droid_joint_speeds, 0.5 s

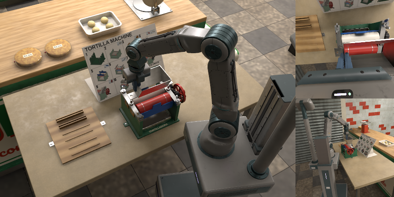R joints 24 10 -14 116 3 54 30, 385 -243 1067, 0 0 -100, -94 -35 0, 3. Torso joints 546. Base. Camera 514 683 2103, -13 -63 -76, -99 15 4

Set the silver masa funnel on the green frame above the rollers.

[0.00, 0.03, 0.00, 0.02, 0.01, -0.05, 0.00, 1.00, 0.000, 0.000, 0.000, 0.000]
